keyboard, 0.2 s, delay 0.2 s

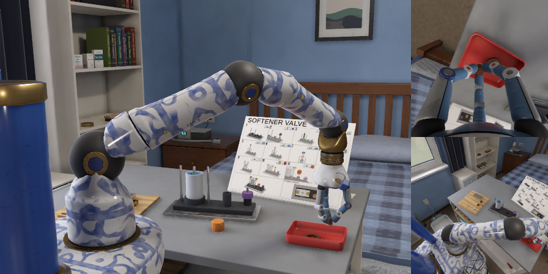R 324 437 1120, 0 100 0, -91 0 42, 11, tips 0 -12 146, 12 6 146, -12 6 147. Base. Camera 510, 0 19 98, 100 2 0

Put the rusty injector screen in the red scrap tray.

> d1 f12 x11
